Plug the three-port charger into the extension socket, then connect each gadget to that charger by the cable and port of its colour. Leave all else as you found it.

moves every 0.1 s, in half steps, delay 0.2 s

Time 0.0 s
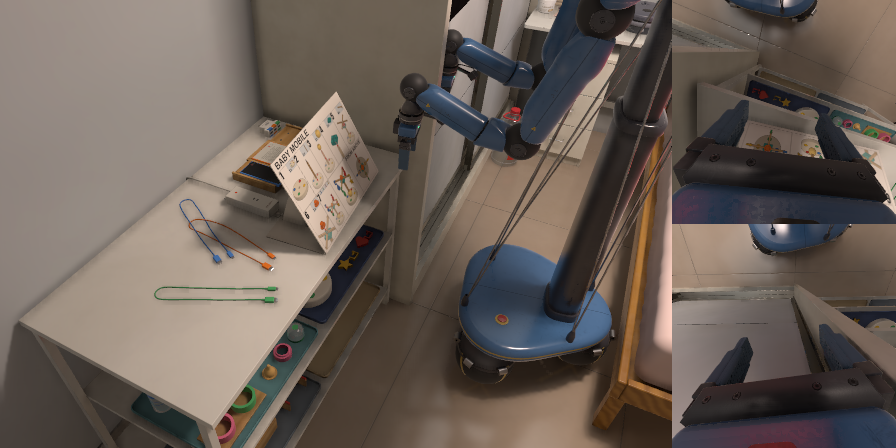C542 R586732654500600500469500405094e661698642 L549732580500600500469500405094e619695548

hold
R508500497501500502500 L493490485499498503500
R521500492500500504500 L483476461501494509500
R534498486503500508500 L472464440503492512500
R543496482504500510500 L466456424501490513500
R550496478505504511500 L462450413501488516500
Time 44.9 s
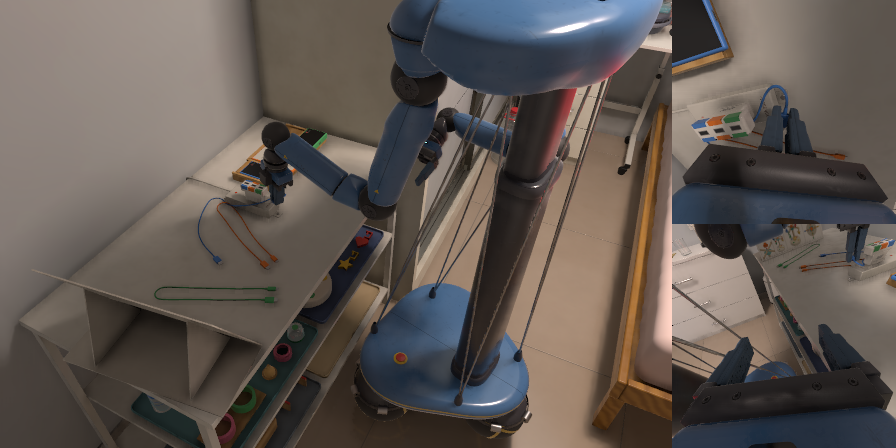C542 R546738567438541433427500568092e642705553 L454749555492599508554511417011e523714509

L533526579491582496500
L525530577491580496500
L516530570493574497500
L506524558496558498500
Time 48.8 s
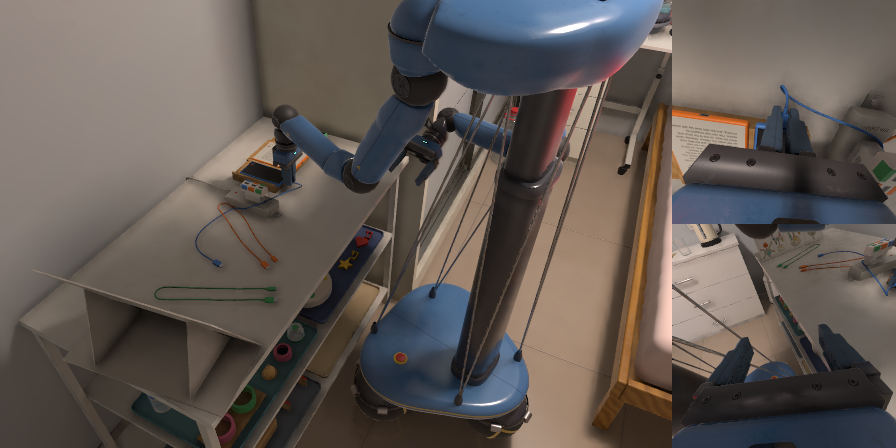C542 R546738567437541434427500568092e641705553 L459758587498600501453500411011e513707528

hold
hold
hold
L500500500500500500510
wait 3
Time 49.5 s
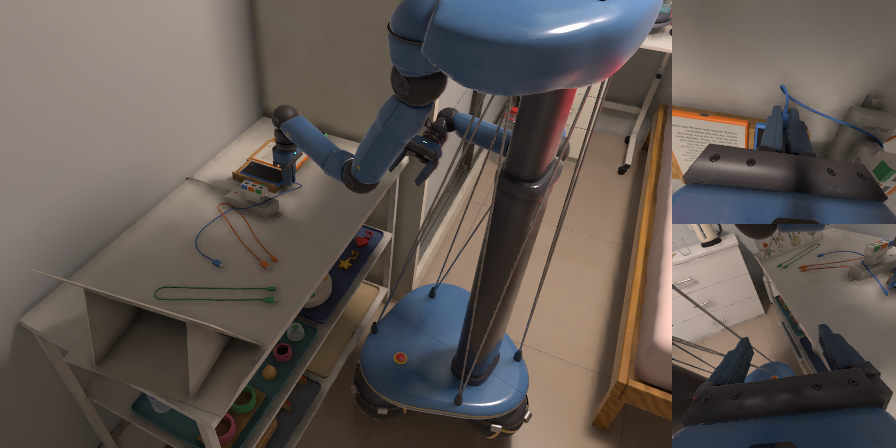C542 R546738567437541433427500568092e641705553 L459758587498600501454500411011e514707528

hold
L499488498500498500500
L500474496500496500500
L500466486503484501500
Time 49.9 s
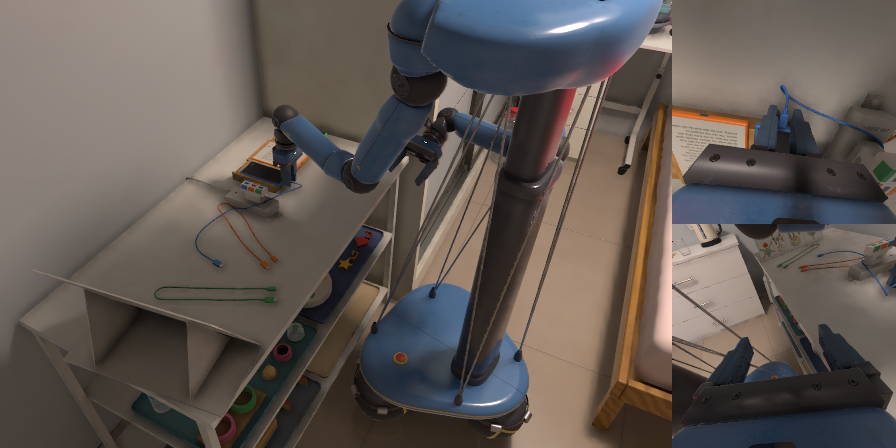C542 R546738567438541433427500568092e641705553 L459758587498600501454500411021e514707528

L502466473504468500500
L500474455506448501500
L501486438507432500506
L500494425507422500500
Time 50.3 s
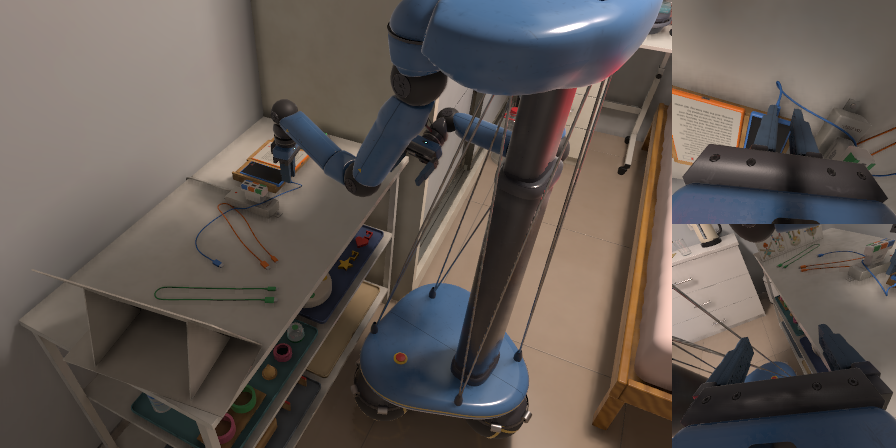C542 R546738567438541433427500568092e641705553 L459751583498600503470502405021e514708526

L498498418507418500500
L497502417507416500500
L494504416504416500500
L491504414503416498500
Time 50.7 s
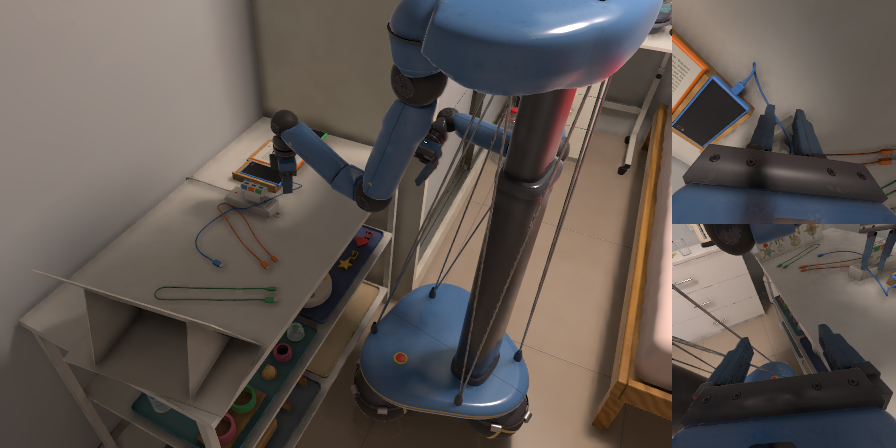C542 R546738567438541433427500568092e641705553 L459750566495600507529508405027e521713515

L488504413503416498500
L485506412503414498500
L484506411503412498500
L484506411502412496500
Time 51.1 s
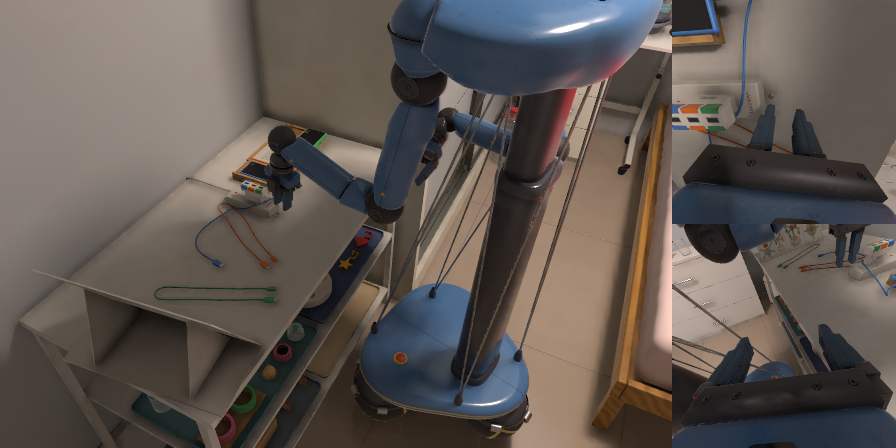C542 R546738567438541433427500568092e641705553 L457751547492600506581510442027e527715507

L486506414502414496500
L487508419502416496500
L486510421502418496500
L489512426501422494500
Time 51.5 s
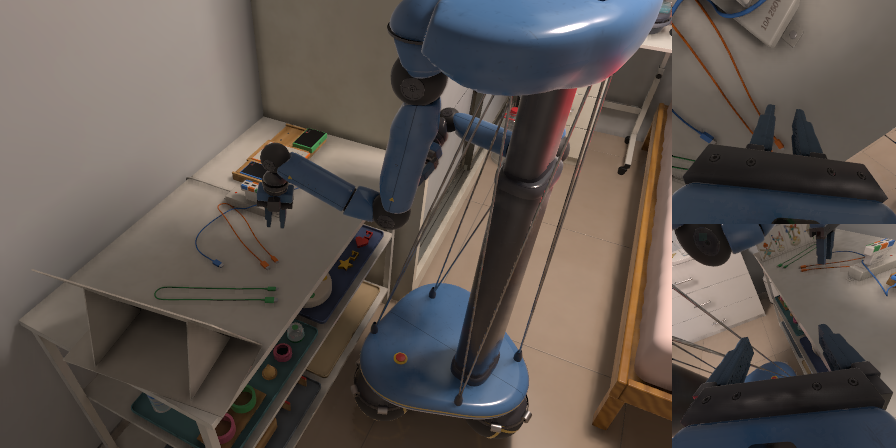C542 R546738567438541433427500568092e641705553 L454752528492600503600508504027e531716503

L493514436499430491500
L495518454498446489500
L497520469497462492500
L499516484500480496500
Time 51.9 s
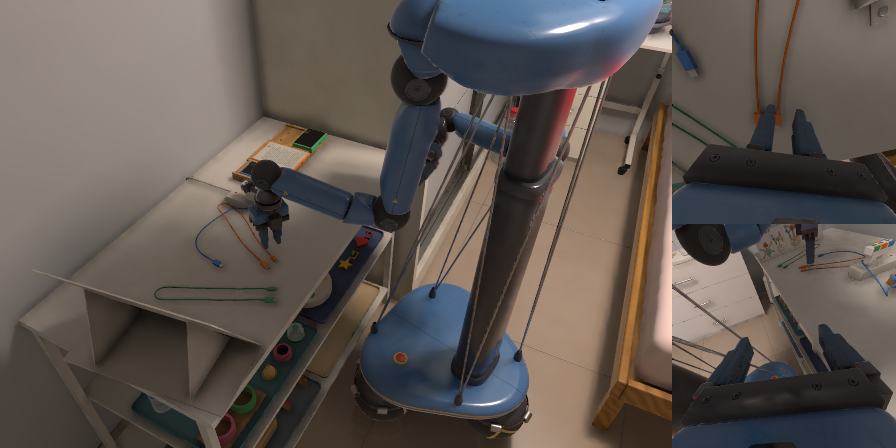C542 R546738567437541433427500568092e641705553 L451755513497600501582502557027e531716501

L500512496499494498500
L500506500
L500502500500500500500
hold
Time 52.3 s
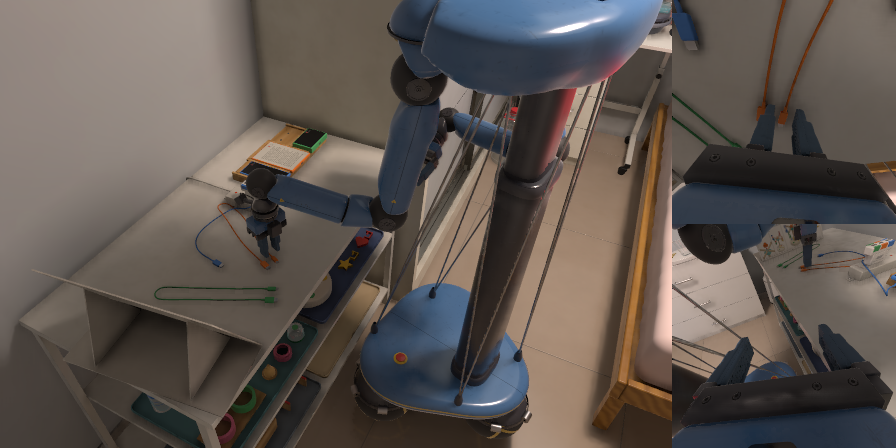C542 R546738567438541433427500568092e641705553 L451759510500600500574500567027e529716501

hold
hold
L509508499500508500500
L517518497500514500500
L514524496500512500500
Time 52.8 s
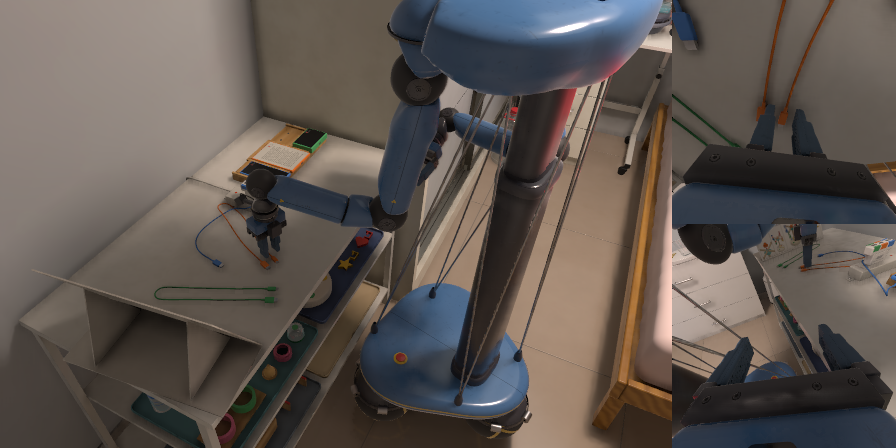C542 R546738567438541433427500568092e641705553 L451759510500600500574500567027e529716501

L508524497
L502516499
L500508500
hold
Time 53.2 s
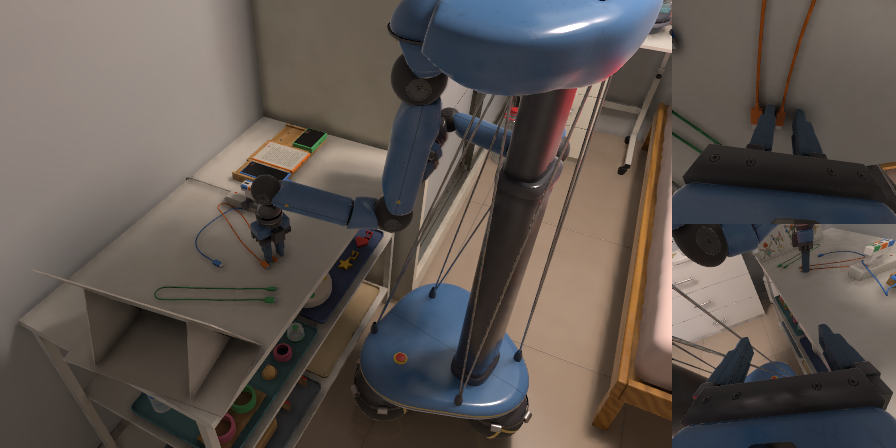C542 R546738567437541433427500568092e641705553 L454763509500600500579500562027e532716500

L500502500500500500473
hold
hold
hold
hold
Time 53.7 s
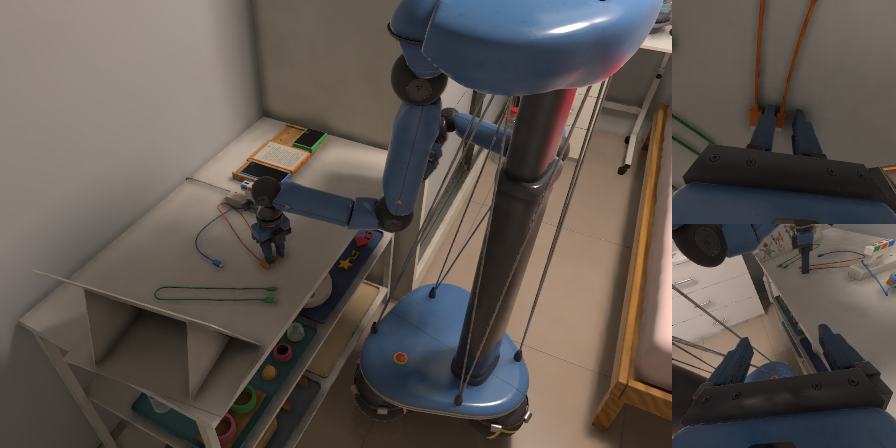C542 R546738567437541433427500568092e641705553 L454764509500600500579500562023e533716500

hold
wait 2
L497480499500500504500
L496454500500500512500
L496434505501504516500
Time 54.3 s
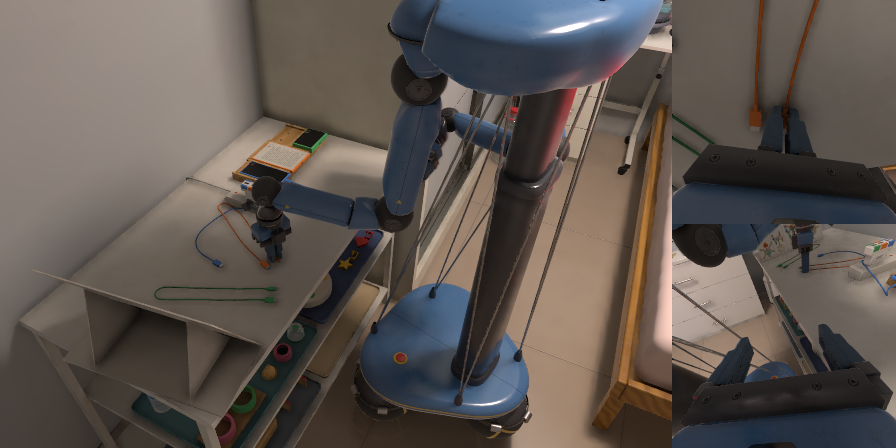C542 R546738567437541433427500568092e641705553 L454764509500600500579500562011e533716500

L499428513502510518500
L503438527502524515500
L508458542499538510500
L515480566497556507500
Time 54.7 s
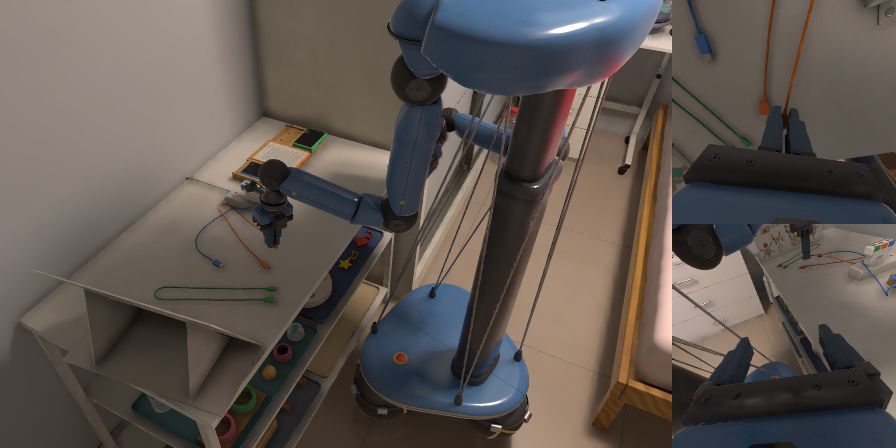C542 R546738567438541433427500568092e641705553 L453750511487599502582510557011e536716500

L519494587495572503500
L524504598496580500500
L527512603494582499500
L531514606493582497500
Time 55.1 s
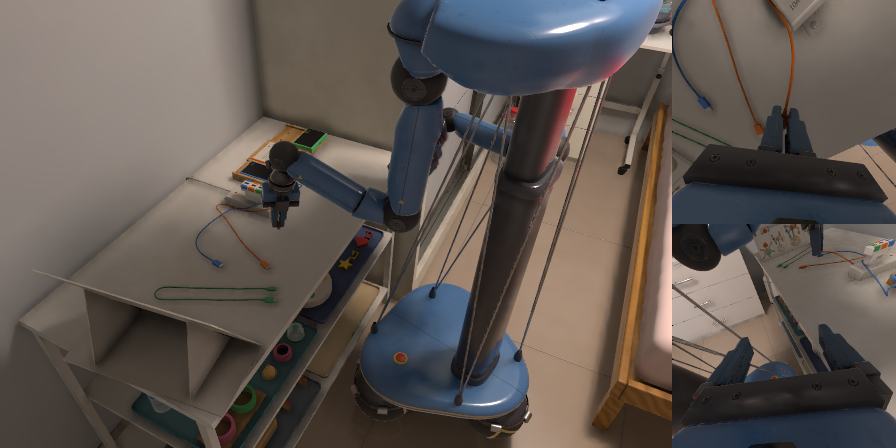C542 R546738567438541434427500568092e641705553 L457746527485599505598515514011e537716500

L531516606493580497500
L530516600495578496500
L530514597495574496500
L530514600496574498500
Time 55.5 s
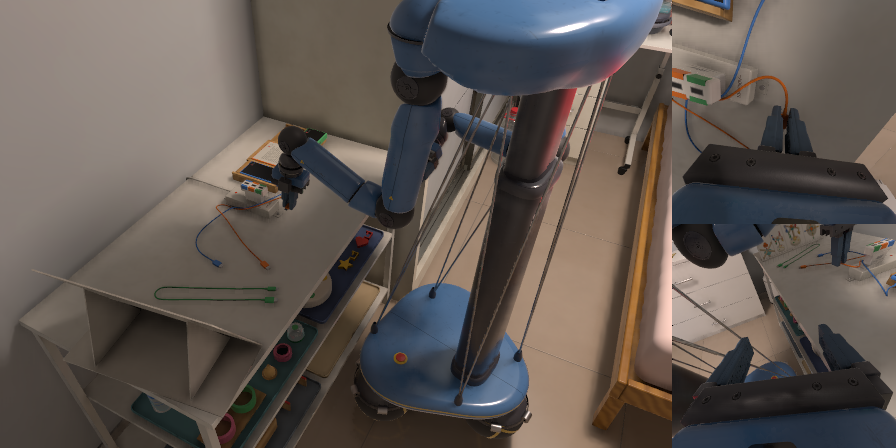C542 R546738567438541434427500568092e642705553 L463749550490599507588512454011e533716503

L529516602494578499500
L529516602494580499500
L532514603494580499500
L530514604494580499500
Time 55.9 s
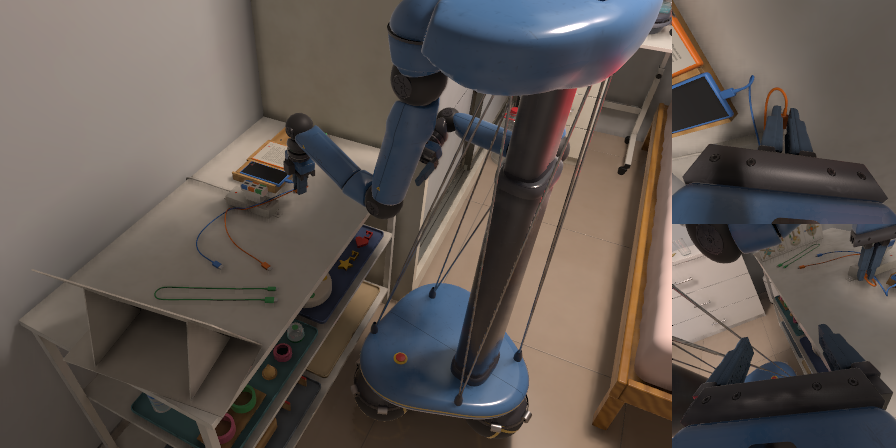C542 R546738567438541434427500569092e642705553 L470753572496600506548508413011e527715511

L526516602494578499500
L520516596494574499500
L512514587497570499500
L502510567497554499500
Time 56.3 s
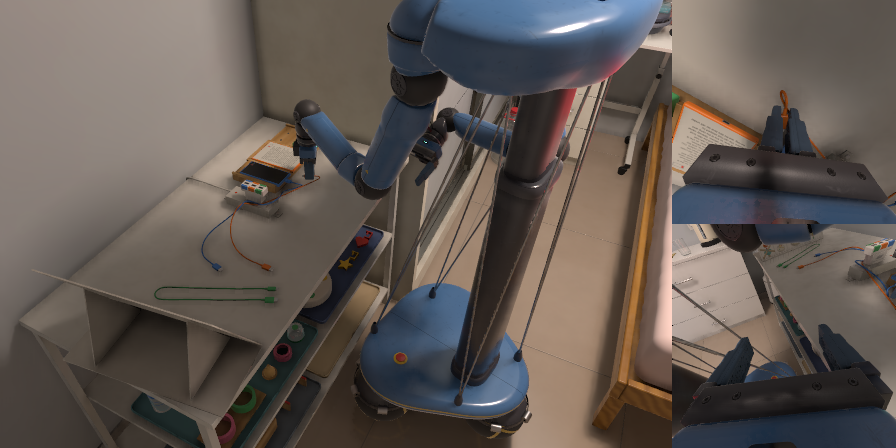C542 R546738567438541434427500569092e642705553 L476756594499600502490502401011e521710525

L497506547498536501500
L493504526500520500500
L493500511
L495498503
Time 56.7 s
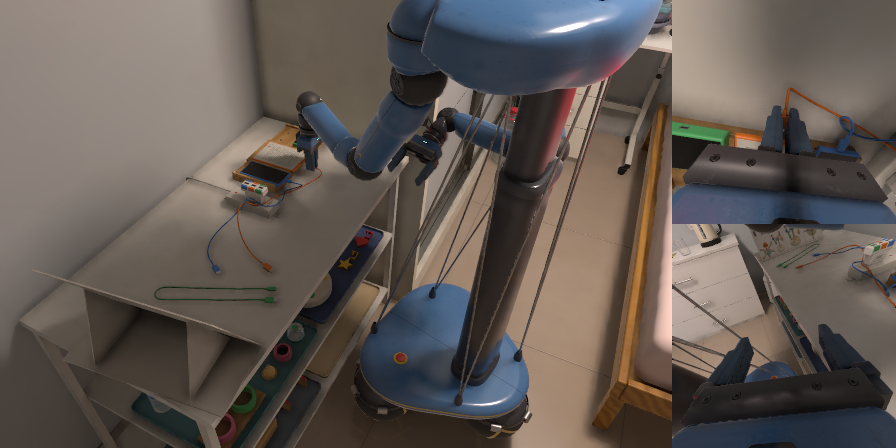C542 R546738567438541433427500569092e642705553 L476759608500600500454500411011e516704539

hold
hold
L500500500
hold
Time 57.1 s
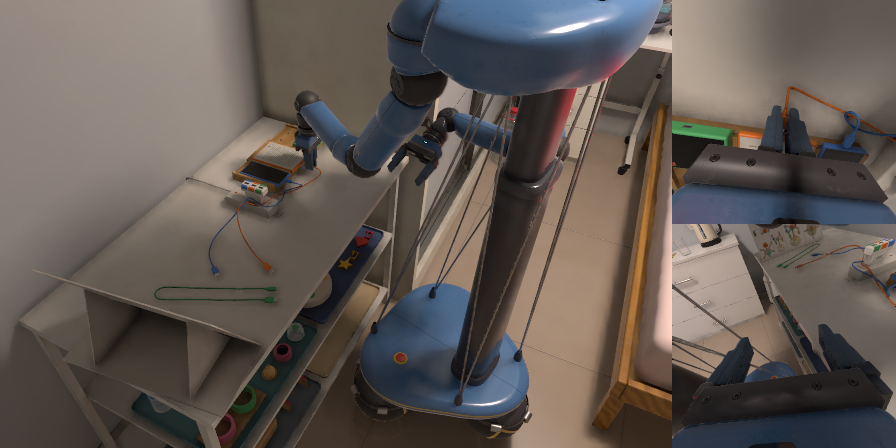C542 R546738567438541433427500568092e642705553 L475759608500600500454500411011e516703540

hold
hold
hold
hold
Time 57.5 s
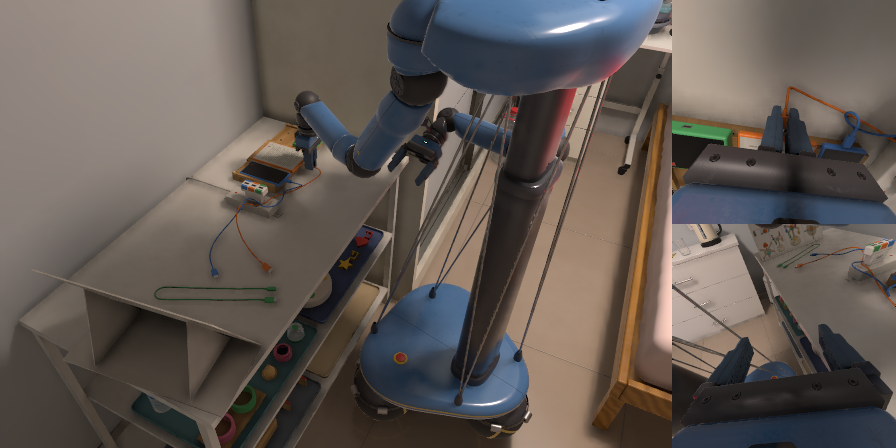C542 R546738567438541433427500568092e641705553 L475759608500600500454500411011e516703540

hold
hold
hold
hold
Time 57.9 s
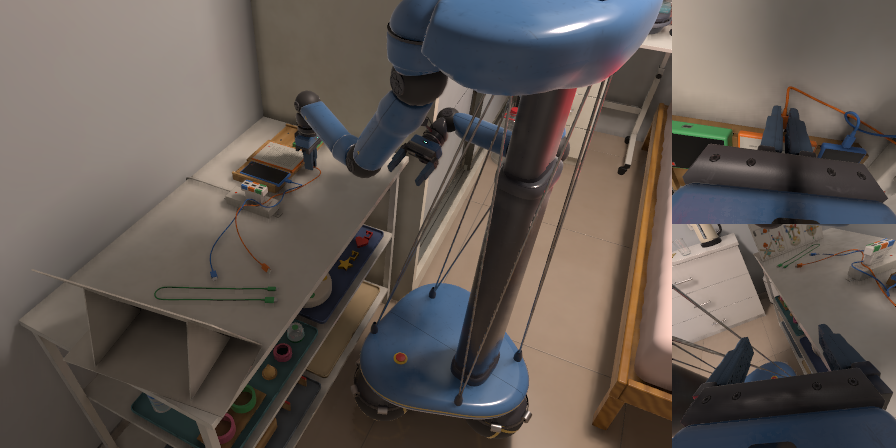C542 R546738567438541433427500568092e641705553 L475759608500600500454500411011e516703540

hold
hold
hold
hold
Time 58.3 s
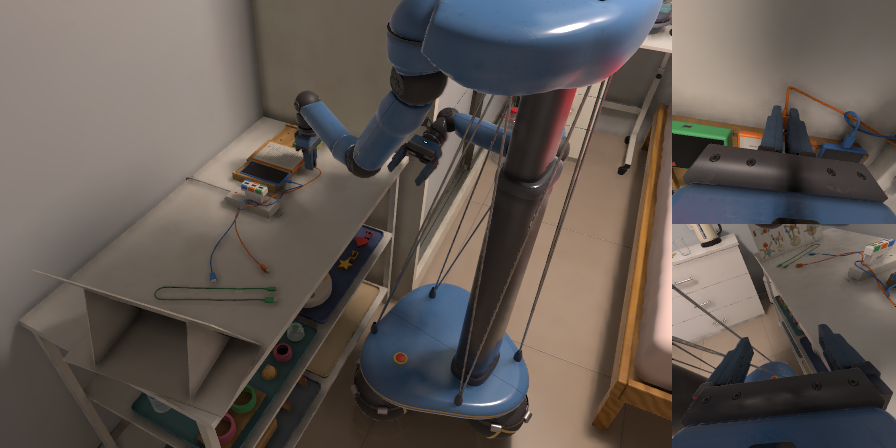C542 R546738567438541433427500568092e641705553 L475759608500600500454500411011e516703540

hold
hold
hold
hold
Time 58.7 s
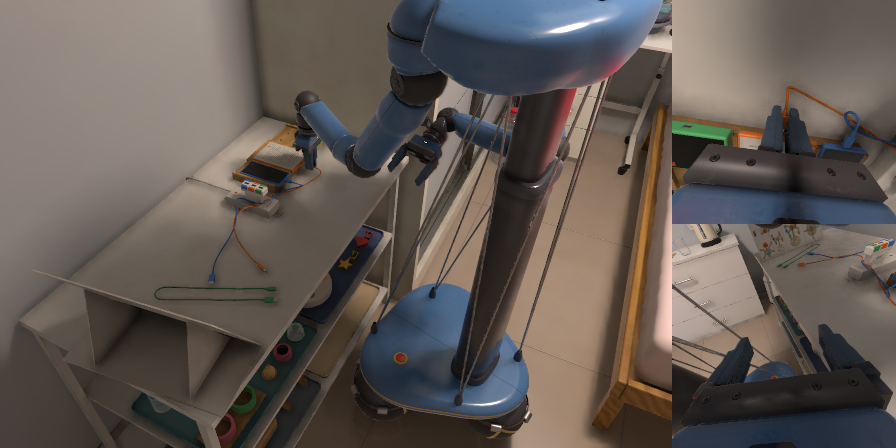C542 R546738567438541433427500568092e641705553 L475759608500600500454500411011e516703540

hold
hold
hold
hold
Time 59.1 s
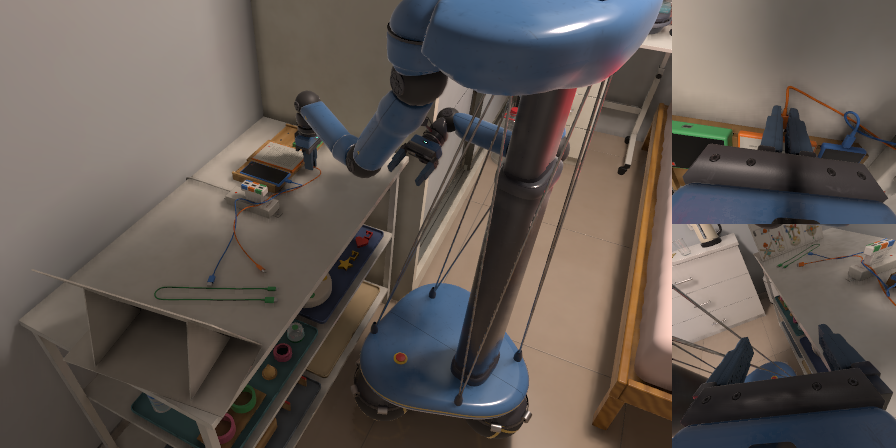C542 R546738567438541433427500568092e641705553 L475759608500600500454500411011e516703540

hold
hold
hold
hold
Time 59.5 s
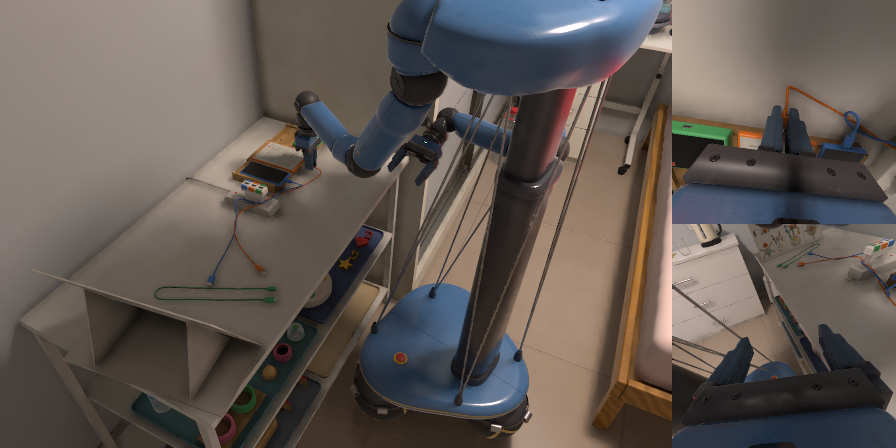C542 R546738567438541433427500568092e641705553 L475759608500600500454500411011e516703540

hold
hold
hold
hold
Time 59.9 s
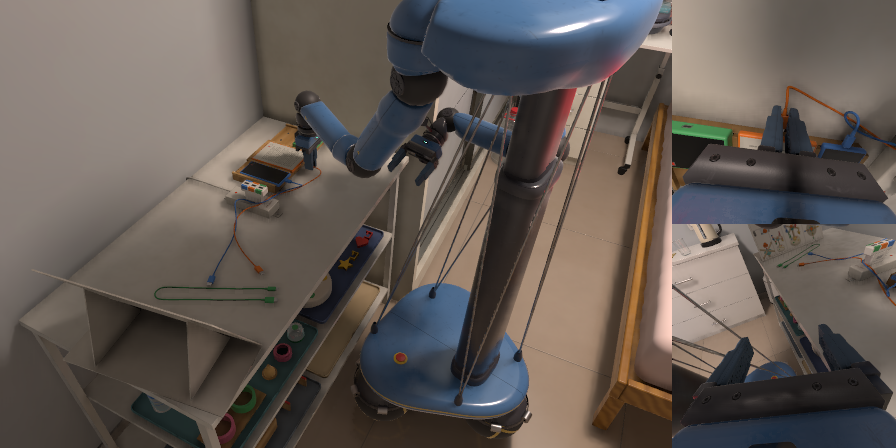C542 R546738567438541433427500568092e641705553 L475759608500600500454500411011e516703540

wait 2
L498500501
L497498502
L495498503500502500500
L494498502
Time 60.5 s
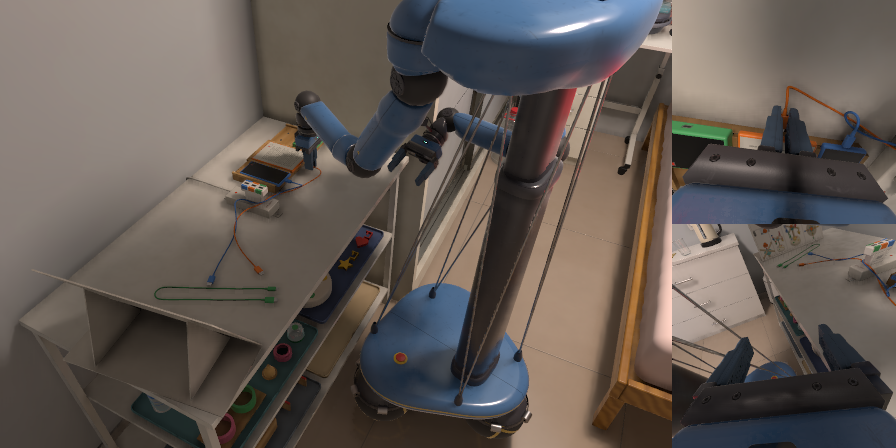C542 R546738567438541433427500568092e641705553 L475759608500600500454500411011e516703540

L492498503
L492500505
L490500506
L490500506501500502500
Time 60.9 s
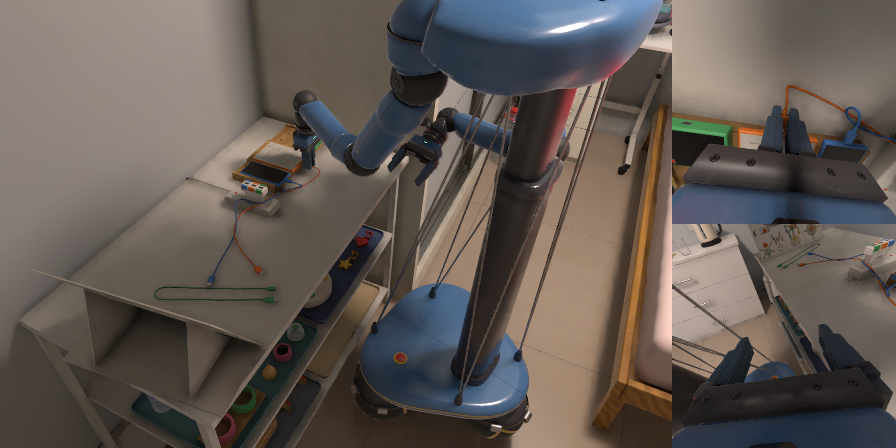C542 R546738567438541433427500568092e641705553 L474758609500600500453500412011e515702541

L486498509502500503500
L483498511503498505500
L480498513504498507500
L477496512
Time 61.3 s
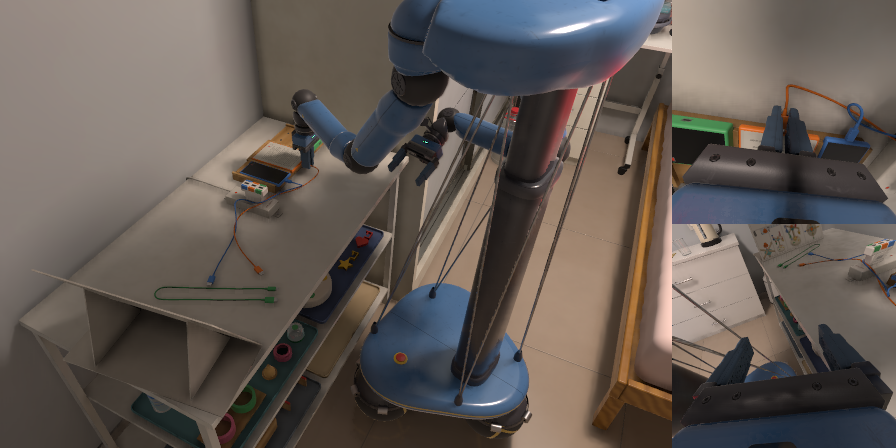C542 R546738567437541434427500568092e642705553 L473758610500600500453500412011e514701542

L474496514505500508500
L475494516505500508500
L470494519508498509500
L466494521509498511500
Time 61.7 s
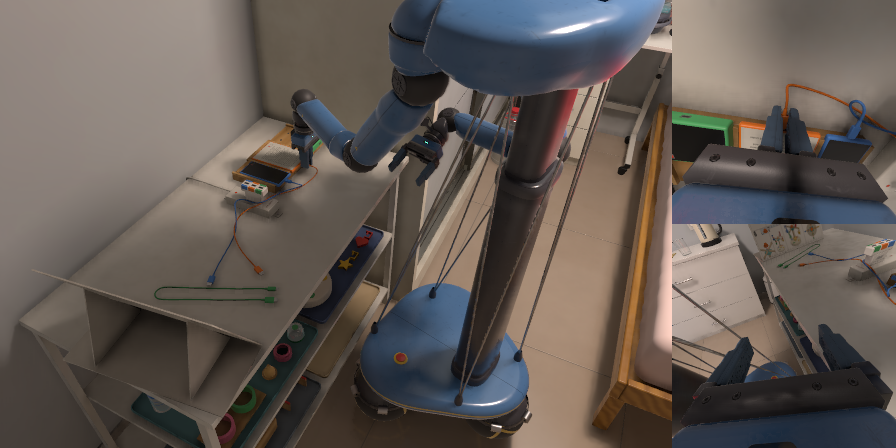C542 R546737566437541434427500569092e642705553 L472758610499600500454500411011e513701542

L495504503499500498500
hold
hold
hold
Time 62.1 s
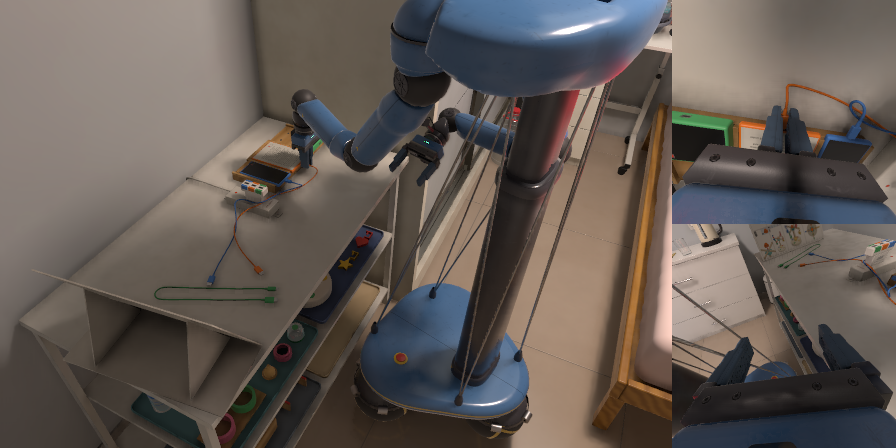C542 R546737566437541434427500568092e641705553 L472758610500600500454500411011e513701543

hold
hold
L495504503501500502500
L498504501
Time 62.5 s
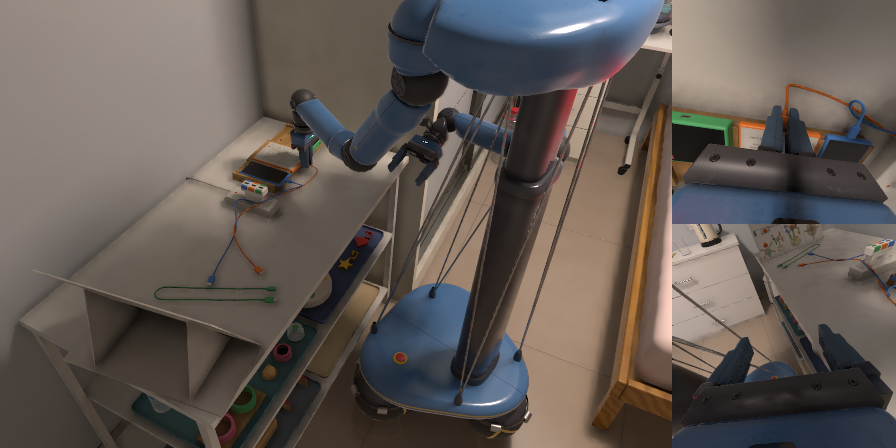C542 R546738566437541434427500568092e641705553 L472758610500600500454500411011e513701543

hold
hold
hold
L500500500
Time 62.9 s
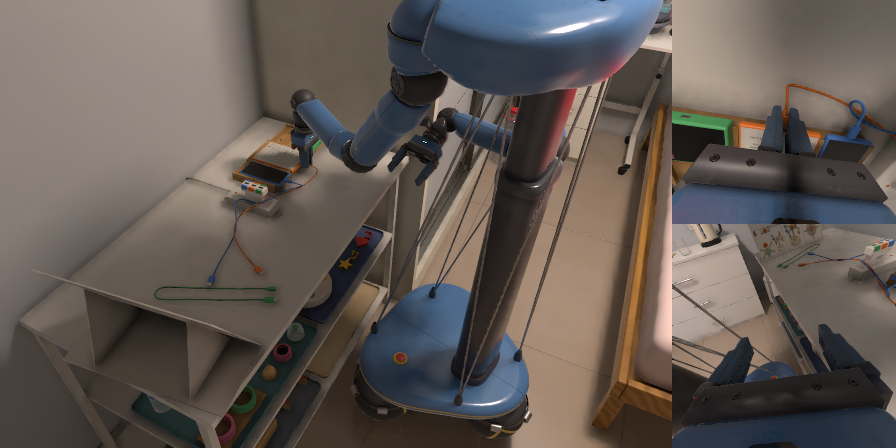C542 R546738567437541433427500568092e641705553 L472758610499600500454500411011e514701542

hold
hold
hold
hold
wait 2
